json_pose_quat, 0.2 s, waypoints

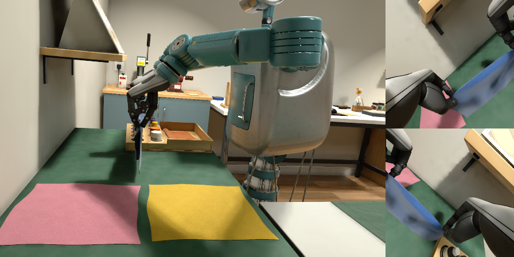R 501 43 960, 0 3 -100, 100 -6 0, 0, tips 10 39 124, 18 46 124, 6 45 63. L 513 233 957, -1 -3 -100, -100 5 1, 0, tips 17 -42 123, 18 -57 124, 7 -45 63. Base. Camera 568 1006 1131, -24 -94 -22, -97 23 9
{"right": {"position": [0.501, 0.043, 0.960], "rotation": [0.011, -0.727, -0.686, -0.013], "gripper": 0.000, "thumb": [0.010, 0.039, 0.124], "index": [0.018, 0.046, 0.124], "middle": [0.006, 0.045, 0.063]}, "left": {"position": [0.513, 0.233, 0.957], "rotation": [0.012, 0.688, -0.726, 0.007], "gripper": 0.000, "thumb": [0.017, -0.042, 0.123], "index": [0.018, -0.057, 0.124], "middle": [0.007, -0.045, 0.063]}, "base": [0.000, 0.000, 0.000]}

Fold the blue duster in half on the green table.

{"right": {"position": [0.500, 0.043, 0.961], "thumb": [0.017, 0.059, 0.117], "index": [0.021, 0.028, 0.115]}, "left": {"position": [0.512, 0.233, 0.957], "thumb": [0.017, -0.054, 0.118], "index": [0.019, -0.042, 0.118]}, "base": [-0.024, 0.001, 0.002]}
